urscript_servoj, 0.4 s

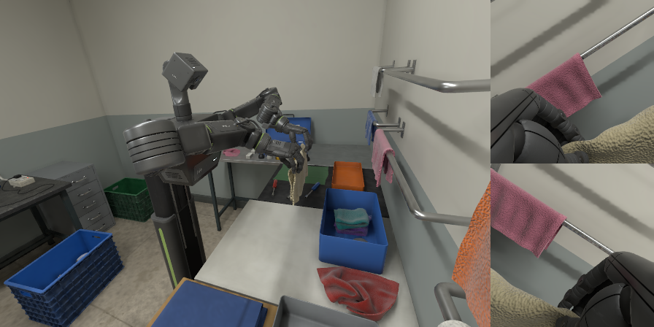R joints 119 44 -107 133 47 -70 105, 494 -69 1158, 34 21 -92, 94 -1 35, 2, tips 12 32 104, 18 47 106, 3 46 105, -11 50 101, -23 41 92. L joints 115 50 -103 134 47 -70 99, 493 94 1158, 34 -21 -92, -94 -1 -35, 2, tips 13 -33 103, 17 -48 105, 4 -48 105, -11 -48 101, -23 -45 92. Torso joints 761. Base. Camera 618 -715 1447, -38 84 -38, 92 38 -9
servoj([2.0718, 0.7612, -1.8600, 2.3206, 0.8244, -1.2290, 1.8240]) # right
rq_move(249) # right
set_thumb([0.012, 0.032, 0.104]) # right
set_index([0.018, 0.047, 0.106]) # right
set_middle([0.003, 0.046, 0.105]) # right
set_ring([-0.011, 0.050, 0.101]) # right
set_little([-0.023, 0.041, 0.092]) # right
servoj([2.0158, 0.8649, -1.8023, 2.3451, 0.8269, -1.2296, 1.7306]) # left
rq_move(248) # left
set_thumb([0.013, -0.033, 0.103]) # left
set_index([0.017, -0.048, 0.105]) # left
set_middle([0.004, -0.048, 0.105]) # left
set_ring([-0.011, -0.048, 0.101]) # left
set_little([-0.023, -0.045, 0.092]) # left
set_torso([0.761])
set_base([0.000, 0.000, 0.0000])

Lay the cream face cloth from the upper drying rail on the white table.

servoj([1.9356, 0.8154, -1.9544, 2.3995, 0.6894, -1.2192, 1.8891]) # right
rq_move(255) # right
set_thumb([0.015, 0.047, 0.097]) # right
set_index([0.017, 0.035, 0.102]) # right
set_middle([0.004, 0.042, 0.103]) # right
set_ring([-0.011, 0.049, 0.101]) # right
servoj([1.8600, 0.7972, -1.8730, 2.3915, 0.6871, -1.2699, 1.8658]) # left
rq_move(253) # left
set_thumb([0.014, -0.046, 0.097]) # left
set_index([0.017, -0.039, 0.101]) # left
set_middle([0.003, -0.044, 0.103]) # left
set_little([-0.023, -0.046, 0.092]) # left
set_torso([0.760])
set_base([0.000, 0.000, -0.0001])
